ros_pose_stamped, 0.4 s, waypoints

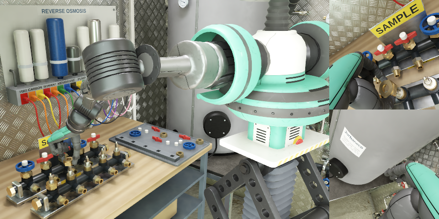R 264 -355 486, -1 0 -100, 88 -48 -1, 96, tips 15 -12 123, 21 106 124, 4 106 125, -13 107 122, -28 104 102. L 366 491 134, -1 0 -100, -86 -50 0, 16, tips 15 -24 124, 15 -66 125, 6 -44 63, -10 -42 56, -22 -41 51. Base. Camera -505 753 597, 77 -56 -32, -58 -81 1
right_pose: {position: {x: 0.2644, y: -0.3548, z: 0.4860}, orientation: {x: -0.859, y: -0.512, z: 0.004, w: 0.004}}
right_gripper: {position: 0.0960}
right_thumb: {thumb_x: 0.0150, thumb_y: -0.0120, thumb_z: 0.1231}
right_index: {index_x: 0.0211, index_y: 0.1057, index_z: 0.1242}
right_middle: {middle_x: 0.0040, middle_y: 0.1063, middle_z: 0.1253}
right_ring: {ring_x: -0.0125, ring_y: 0.1067, ring_z: 0.1216}
right_little: {little_x: -0.0282, little_y: 0.1044, little_z: 0.1022}
left_pose: {position: {x: 0.3659, y: 0.4911, z: 0.1344}, orientation: {x: 0.867, y: -0.499, z: -0.002, w: 0.001}}
left_gripper: {position: 0.0160}
left_thumb: {thumb_x: 0.0151, thumb_y: -0.0242, thumb_z: 0.1244}
left_index: {index_x: 0.0148, index_y: -0.0659, index_z: 0.1255}
left_middle: {middle_x: 0.0062, middle_y: -0.0445, middle_z: 0.0631}
left_ring: {ring_x: -0.0100, ring_y: -0.0423, ring_z: 0.0561}
left_little: {little_x: -0.0218, little_y: -0.0414, little_z: 0.0507}
base: {forward: 0.0000, left: 0.0000, turn_left: 0.000}

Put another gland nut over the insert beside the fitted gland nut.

right_pose: {position: {x: 0.2642, y: -0.3551, z: 0.4859}, orientation: {x: -0.857, y: -0.515, z: 0.001, w: 0.005}}
left_pose: {position: {x: 0.3661, y: 0.4914, z: 0.1064}, orientation: {x: 0.867, y: -0.499, z: -0.002, w: 0.001}}
left_gripper: {position: 0.0004}
left_thumb: {thumb_x: 0.0167, thumb_y: -0.0390, thumb_z: 0.1205}
left_index: {index_x: 0.0170, index_y: -0.0514, index_z: 0.1215}
left_middle: {middle_x: 0.0061, middle_y: -0.0445, middle_z: 0.0630}
left_ring: {ring_x: -0.0101, ring_y: -0.0425, ring_z: 0.0560}
left_little: {little_x: -0.0210, little_y: -0.0402, little_z: 0.0519}
base: {forward: 0.0001, left: -0.0005, turn_left: 0.000}
